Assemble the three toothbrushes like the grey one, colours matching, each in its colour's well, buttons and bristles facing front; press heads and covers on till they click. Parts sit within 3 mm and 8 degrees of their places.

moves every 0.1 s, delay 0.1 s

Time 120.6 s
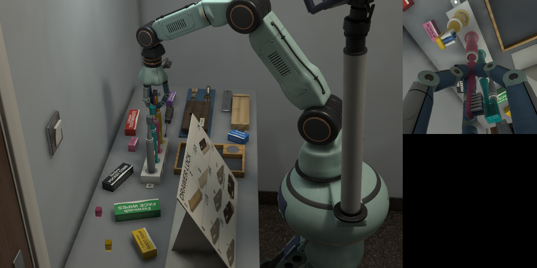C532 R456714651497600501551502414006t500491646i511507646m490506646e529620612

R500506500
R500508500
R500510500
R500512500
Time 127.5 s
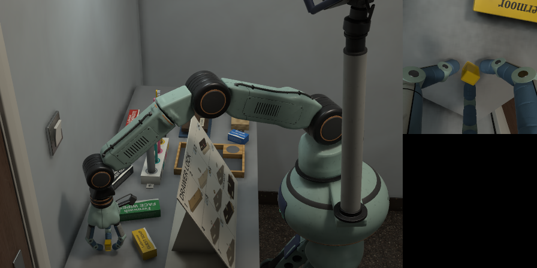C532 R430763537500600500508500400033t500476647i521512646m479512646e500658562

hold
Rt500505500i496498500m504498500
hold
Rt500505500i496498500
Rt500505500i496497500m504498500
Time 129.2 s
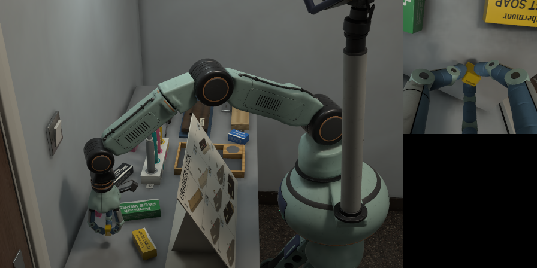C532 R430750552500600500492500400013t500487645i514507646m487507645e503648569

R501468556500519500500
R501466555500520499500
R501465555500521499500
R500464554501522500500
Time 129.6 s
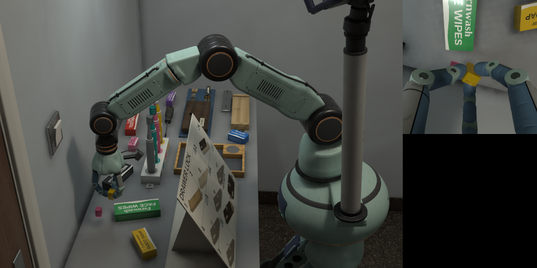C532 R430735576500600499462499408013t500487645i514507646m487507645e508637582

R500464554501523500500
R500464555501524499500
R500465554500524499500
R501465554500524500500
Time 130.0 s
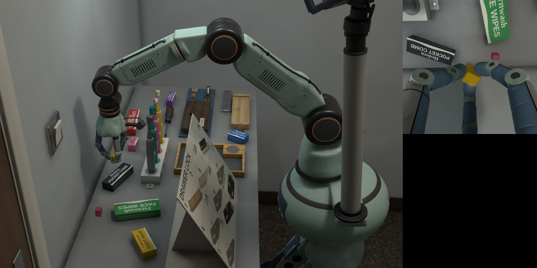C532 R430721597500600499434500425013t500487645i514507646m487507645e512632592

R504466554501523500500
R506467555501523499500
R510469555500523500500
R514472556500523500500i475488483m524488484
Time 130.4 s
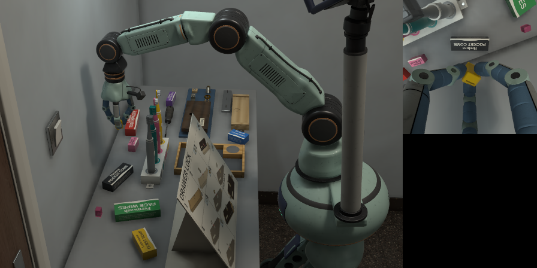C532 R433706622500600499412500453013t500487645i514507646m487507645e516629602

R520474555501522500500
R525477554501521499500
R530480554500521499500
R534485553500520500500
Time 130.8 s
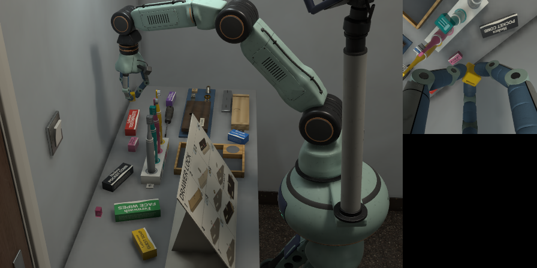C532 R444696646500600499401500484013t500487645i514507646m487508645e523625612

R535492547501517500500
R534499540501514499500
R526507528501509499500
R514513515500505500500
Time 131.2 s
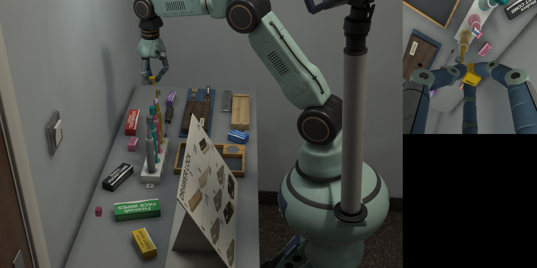C532 R459696664500600500400500506013t500487645i514507646m487508645e530621617

R505512505500502500500
R501506501
hold
R500500500
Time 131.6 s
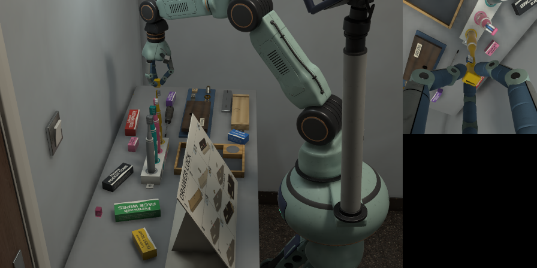C532 R459698665500600500400500507013t500487645i514507646m487508645e530621618

hold
R500502500500501500500
R500504500500502500500
R500505500t500517490m525488483
R500506500500501500500
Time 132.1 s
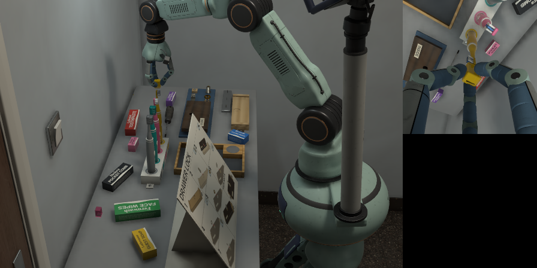C532 R459700665500600500400500509013t500487645i514507646m487508645e530621618

R500505500
R499505500
R500504500
R500504500
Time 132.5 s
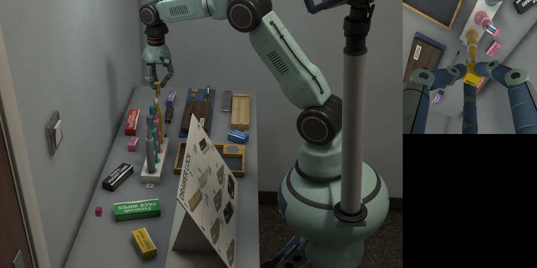C532 R459702665500600500400500510013t500487645i514507646m487508645e529622618

R500503500
R500502500
hold
Ri474488482
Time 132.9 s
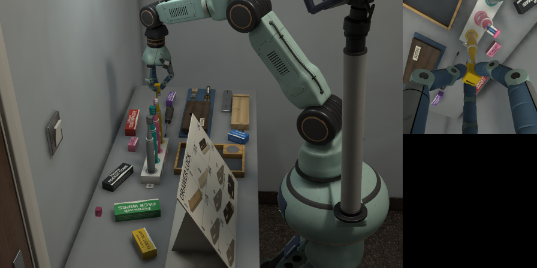C532 R459703665500600500400500510013t500487645i514508646m487508645e529622618

hold
R500503500
R500508500
R500512500
R500514500
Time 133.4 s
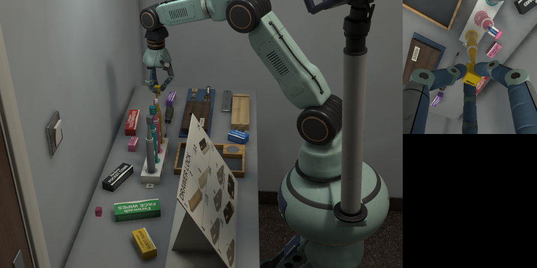C532 R459706665500600500400500510013t500487645i514508646m487508645e529622619

R500515500
R501514500
R501514499499500499500
R500513500t500517490i476486484m523486484
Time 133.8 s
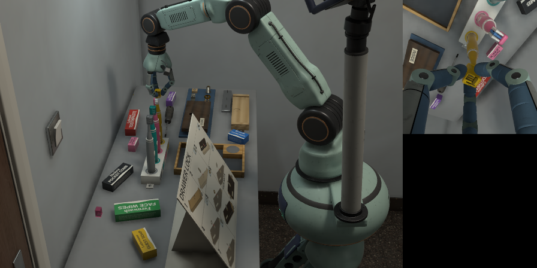C532 R460709665499600500400499509013t500488644i513508645m487508645e528623619

R499510501
R499506500
R499502500
R500500500
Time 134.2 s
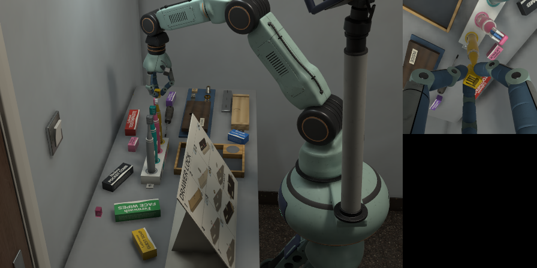C532 R459709665500600499400500509011t500489644i514507645m487506644e528623619

R500499500
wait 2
Rt500512494i481490489m518490489
Rt500504498i493496497m507497497
Rt500499500i501500500m499500500
Rt500497500i502501500m498501500
Rt500495500i504502500m496502500
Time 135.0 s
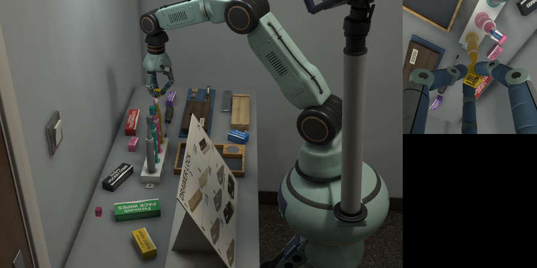C532 R459709665501600499400501509015t500487644i515507646m485507645e528623619

Rt500488501i508506500m492506500
Rt500489502m492506501
Ri505504501m495504501
R500498500t500497501
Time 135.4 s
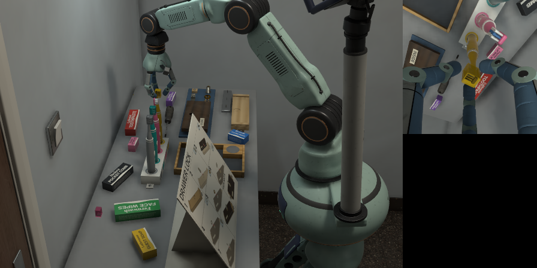C532 R459709665501600499400501509035t500476646i522513646m477512646e528623619

R500489501
R499479500
R494474494500501500500t500499500
R487474486
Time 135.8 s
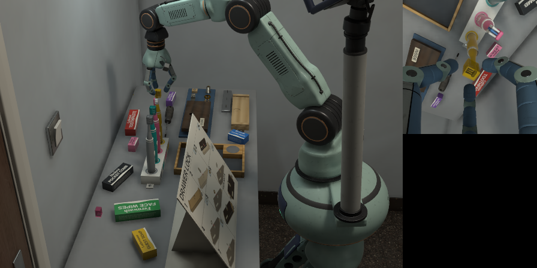C532 R459702665500600499400500510037t500474646i524513647m477513646e529622618

R474480474500502501500
R464488462500502501500
R460499454500503501500
R462508451500503501500
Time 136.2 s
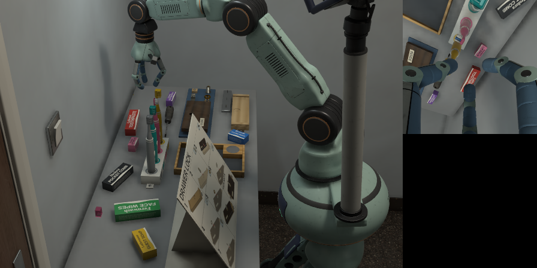C532 R447695651500600499401500513038t500473646i524513647m477513646e523625613

R466517450500503501500
R471524449500503502500
R477530449500503502500
R482533448500504502500
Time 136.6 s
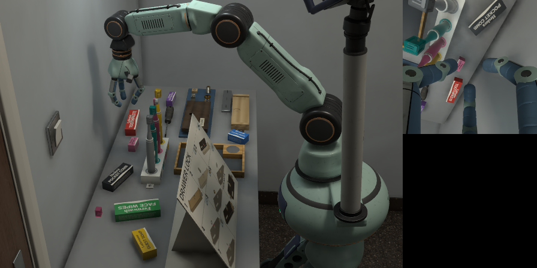C532 R432703629498600500402498518038t500473646i524513647m477513646e515630604

R488535450500504502500
R492538451500503502500
R493540452500503501500
R493540452499503501500
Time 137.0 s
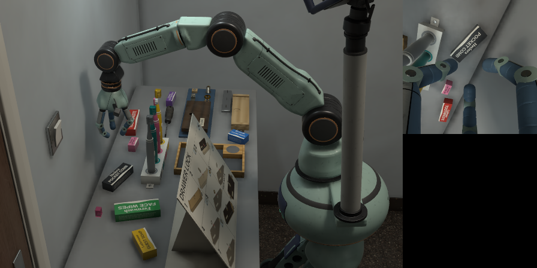C532 R427720607496600501403496523038t500473646i524513647m477513646e511633595

R490541453499503502500
R487541454500503502500
R486540456500503501500
R485537460500502501500
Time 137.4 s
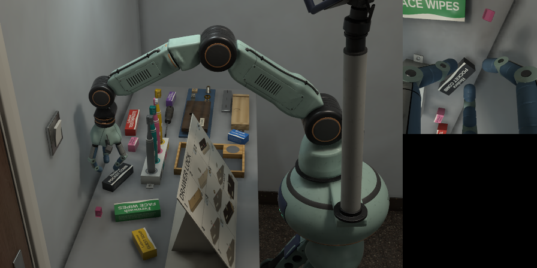C532 R421740584494600501404494528038t500473646i524513647m477513646e504643586

R487529470500502501500
R491521478
R495511489
hold
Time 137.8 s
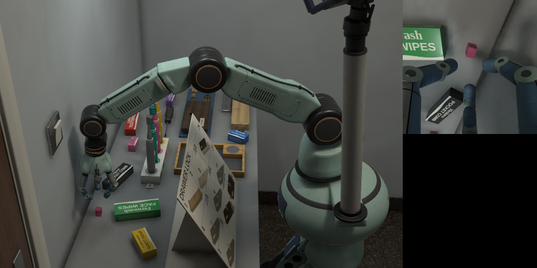C532 R417749574494600501405494530038t500473646i524513647m477513646e500652581

hold
R500499500
hold
hold
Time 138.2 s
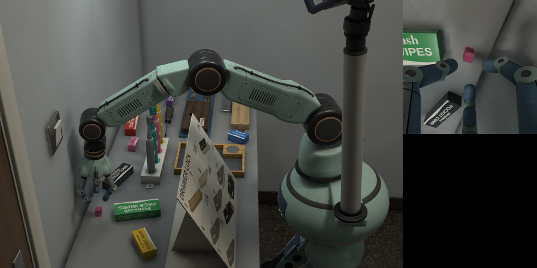C532 R417749574494600501405494530038t500473646i524513647m477513646e500652581

R501511500500502501500t500501500i497498499m502499500
R501523499499504501500t500508497i489494495m511494496
R500527499499504500500t500503499i496498499m503498499
R499525500t500509497i489494495m511494495
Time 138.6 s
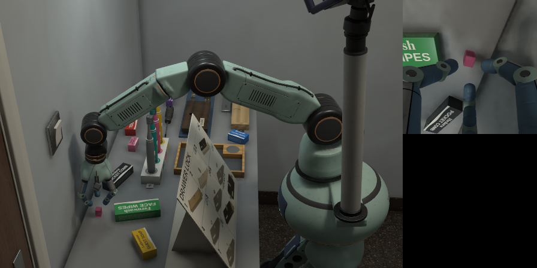C532 R417756573493600500406493533026t500478645i518510644m482510645e498655581

R499519500t500500501i500500501m501500501
R500513500t500507498i491495496m510494496
R501509500t500502500i497499500m505498499
Rt500505498i494496498m506497498
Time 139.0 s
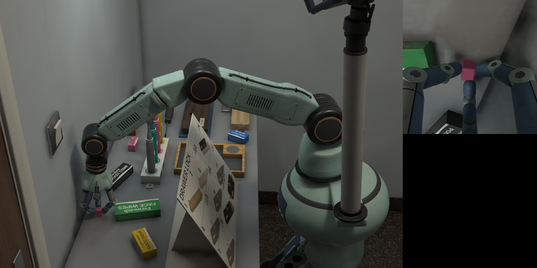C532 R417763573493600500406493535016t500481644i513508643m488507643e496659580

Rm504498499
Rt500502500i498497500m500499501
Rt500503499i498497499m501499500
Rt500509497i491493495m508495496
R500500501t500510496i490492494m510495495
R502490502t500511496i488491493m511494494
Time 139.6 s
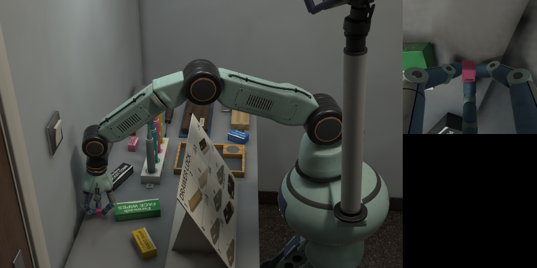C532 R417763574493600500406494534014t500482645i513508644m489506643e497659581

R504478506500497500500t500511495i487490492m511493494
R509467519500492500500t500512494i486489491m512493493
R513461534500486500500i488490492m510494494
R514457543500482500500
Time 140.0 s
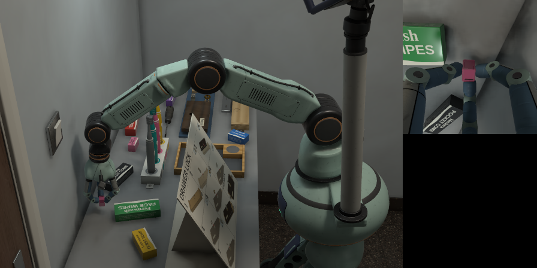C532 R421748584492600499402493519013t500483645i512508643m489506643e502647585

R513456546500480500500t500513493i485488490m513493492
R512456547500478500500t500515492i483487488m515491490
R510454548500476499500t500516492i482486488m516490490
R509454548500475499500t500517491i481486486m516490489
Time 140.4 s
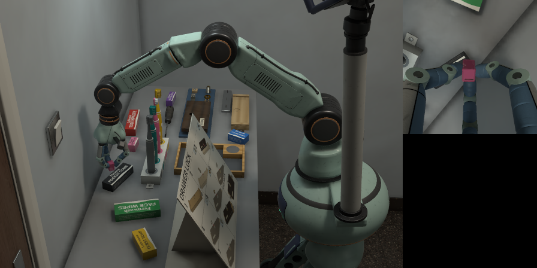C532 R426730602493600497401493490013t500483645i512507643m490506643e510635595

R508455549501475500500i481486486
R511456549501475500500
R515457548500475499500
R521460548500475499500
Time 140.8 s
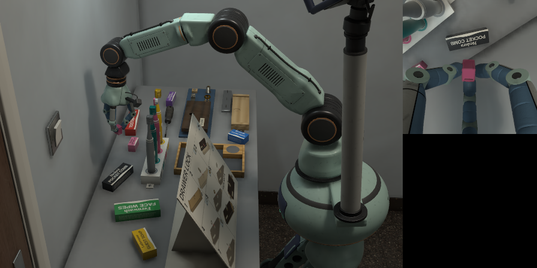C532 R431711624494600495411493454013t500483645i512507643m490506643e516629605

R528463547500476500500i482485486
R537467544500477500500
R543474541501479499500
R542484534501482499500
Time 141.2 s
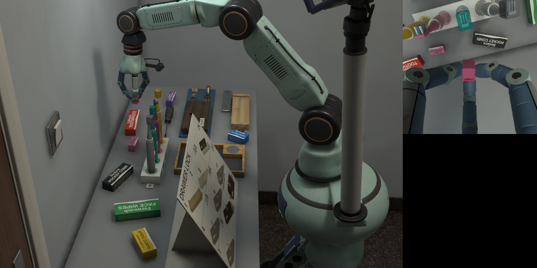C532 R447696643496600494432493427013t500482645i512507643m490505643e526621611

R536495525500487500500
R524506515500492500500
R512513507501495499500t500516492i485486488m513493492
R504510502t500514493i487487490m510494494
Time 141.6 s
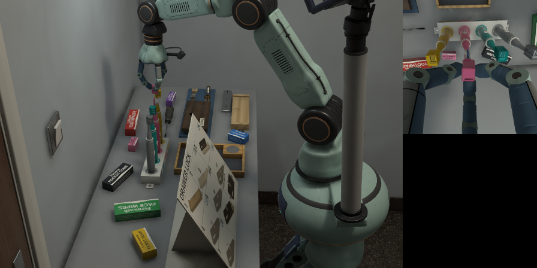C532 R458698651497600493444493418013t500482645i512507643m490506643e533617612

R500504500t500512494i489488492m508495496
R500500500500500500500
R500500500
Rt501513494i488487491m509494495
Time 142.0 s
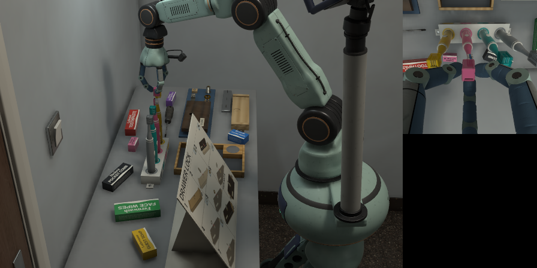C532 R458699651498600494444493417013t500482645i513507644m490506644e532617613

R498501498502500499500
R496502496504501499500t501514493i487487490m510494494
R497503496504501499500
R498503497503500499500t501515492i486487489
